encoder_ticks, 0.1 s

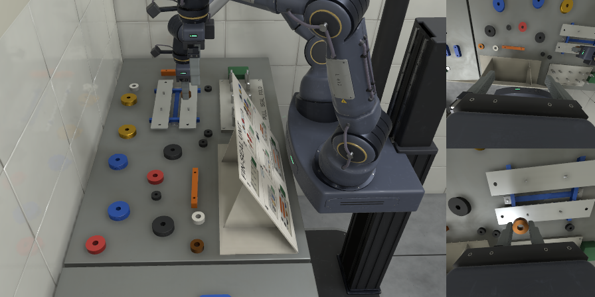R joints 22 39 31 97 -47 59 32, 489 -230 967, 0 -1 -100, -1 -100 1, 33. L joints -32 25 1 75 -17 92 34, 441 62 1230, 0 0 -100, 0 -100 0, 110. Torso joints 580. Base. Camera 405 976 1759, -2 -76 -65, -100 3 0
2302,2491,2398,3154,1508,2723,2417,33,1683,2330,2056,2898,1854,3091,2434,110,580,0,0,2048

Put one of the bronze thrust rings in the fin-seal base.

2339,2412,2421,3281,1516,2683,2447,0,1683,2330,2056,2897,1853,3091,2434,110,580,0,0,2048
